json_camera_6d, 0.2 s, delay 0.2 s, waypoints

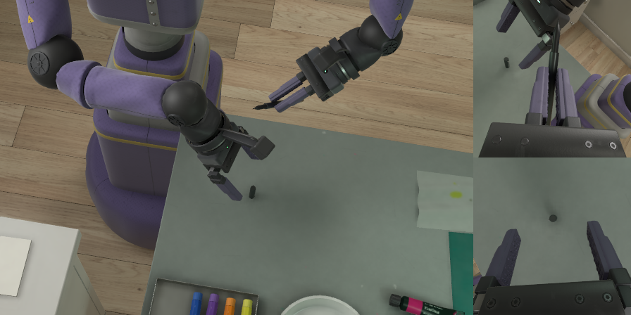R 11 25 1103, 47 57 67, -39 82 -42, 68. L 67 -87 1068, -82 53 21, -49 -84 23, 8. Camera 1076, 5 -44 -90
{"right": {"position": [0.011, 0.025, 1.103], "rotation": [0.791, 0.060, -0.609, -0.387, 0.820, -0.422], "gripper": 0.068}, "left": {"position": [0.067, -0.087, 1.068], "rotation": [-0.296, -0.084, -0.951, -0.487, -0.843, 0.227], "gripper": 0.008}}

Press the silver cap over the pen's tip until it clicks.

{"right": {"position": [0.014, 0.032, 1.115], "rotation": [0.791, 0.060, -0.609, -0.388, 0.819, -0.422], "gripper": 0.028}, "left": {"position": [0.067, -0.087, 1.068], "rotation": [-0.296, -0.085, -0.951, -0.488, -0.843, 0.227], "gripper": 0.000}}
